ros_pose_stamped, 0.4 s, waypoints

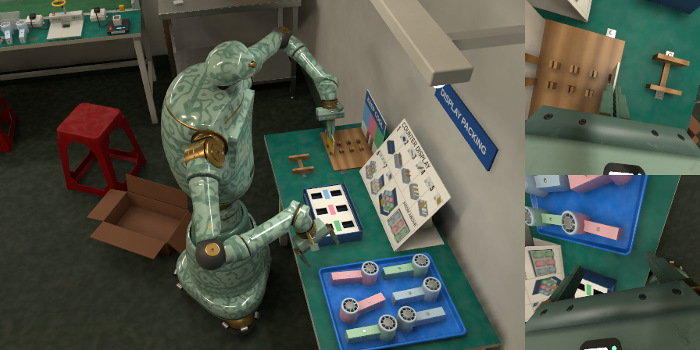R 459 -315 122, 41 7 -91, -69 -63 -37, 110. L 425 326 87, 16 -40 -90, -93 -37 0, 2. Base. Camera 497 -1320 1489, -16 69 -71, 98 20 -2
right_pose: {position: {x: 0.4595, y: -0.3149, z: 0.1225}, orientation: {x: -0.885, y: 0.413, z: -0.176, w: 0.124}}
right_gripper: {position: 0.1100}
left_pose: {position: {x: 0.4252, y: 0.3258, z: 0.0870}, orientation: {x: 0.808, y: -0.547, z: 0.182, w: 0.123}}
left_gripper: {position: 0.0018}
base: {forward: 0.0000, left: 0.0000, turn_left: 0.000}

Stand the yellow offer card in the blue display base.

right_pose: {position: {x: 0.4589, y: -0.3153, z: 0.1227}, orientation: {x: -0.885, y: 0.413, z: -0.177, w: 0.124}}
left_pose: {position: {x: 0.4064, y: 0.2806, z: 0.1403}, orientation: {x: 0.808, y: -0.547, z: 0.181, w: 0.124}}
left_gripper: {position: 0.0000}
